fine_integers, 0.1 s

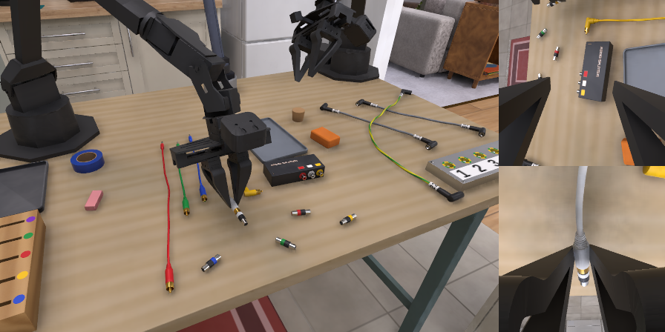R 516 -231 44, 35 -1 -94, 4 100 1, 11. L 408 -16 180, 37 -52 -77, -87 10 -49, 46. Camera 871 -412 385, -71 42 -57, 51 86 1
51592,-23108,4409,602,27836,17,1065,40837,-1580,17988,18035,-23138,10516,4600

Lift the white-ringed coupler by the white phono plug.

50881,-22100,6520,-2442,28319,1312,0,41176,-2097,17340,18035,-23138,10516,4600
